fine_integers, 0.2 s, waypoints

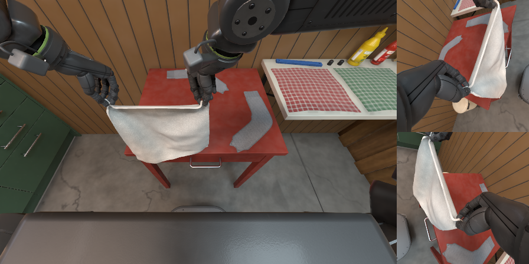R 363 -11 1106, -19 -13 -97, 79 56 -23, 0, tips 13 34 103, 18 46 105, 3 46 104, -10 41 102, -23 43 92. L 361 216 1106, -18 13 -97, -80 55 23, 1, tips 15 -36 103, 18 -48 105, 3 -50 106, -11 -43 102, -23 -45 92. Base. Head 0 57. Camera 121 1 1348, 54 0 -84, 0 -100 0
36278,-1058,110637,-13859,-26809,3101,9,1258,3355,10323,1770,4632,10504,299,4617,10432,-1042,4122,10245,-2314,4272,9197,36094,21631,110586,14039,-26800,-3103,62,1463,-3567,10294,1764,-4826,10489,302,-4954,10562,-1061,-4325,10206,-2349,-4465,9191,0,0,0,17,9991

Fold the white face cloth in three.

34815,-1095,106542,-13772,-26681,3406,0,1394,4392,9906,1747,3909,10229,328,4445,10360,-1043,4118,10246,-2306,4307,9198,34619,21626,106477,13901,-26597,-3429,0,1378,-4512,9919,1738,-4107,10235,342,-4522,10347,-1062,-4408,10208,-2339,-4448,9190,7,-7,-2,28,9996
